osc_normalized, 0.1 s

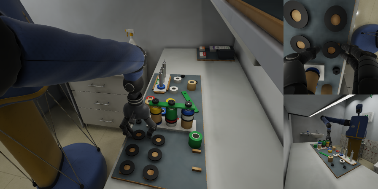R 586 -371 34, -1 -1 -100, -91 41 1, 64, tips 0 -44 176, 15 42 178, -15 43 178. Camera 561 -896 600, 9 82 -56, 98 -16 -8

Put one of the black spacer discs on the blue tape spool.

[0.000, 0.001, 0.000, 0.000, 0.000, 0.000, 0.19, 0.000, 0.015, 0.000, 0.000, -0.017, 0.000, 0.000, -0.016, -0.001]
